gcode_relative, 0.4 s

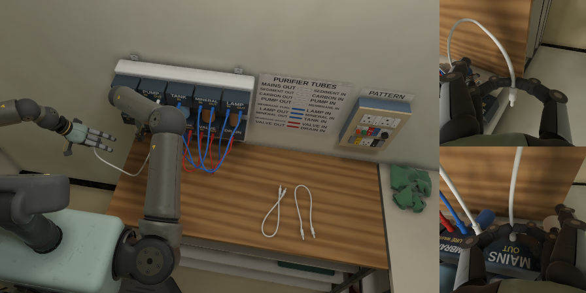R 638 -47 217, 18 -17 -97, -6 98 -19, 0, tips 0 -10 130, 23 78 145, 0 7 132, -23 78 145. L 537 172 221, 19 -43 -88, 8 90 -42, 2, tips 0 12 129, 23 -77 145, 0 -7 130, -23 -78 145. Base. Camera -132 -415 1329, 56 8 -83, 16 -99 2

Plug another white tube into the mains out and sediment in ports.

T1 G91 G1 X0.3 Y-0.2 Z-0.7 A0.0 B0.0 C0.0 S11.2
T1 M100 (thumb) 0.0 -28.3 18.1
T1 M100 (index) 0.0 18.2 -10.4
T1 M100 (middle) 0.0 38.9 29.2
T1 M100 (ring) 0.0 21.6 -13.3
T2 G91 G1 X0.0 Y0.0 Z0.0 A0.0 B0.0 C0.0 S0.0
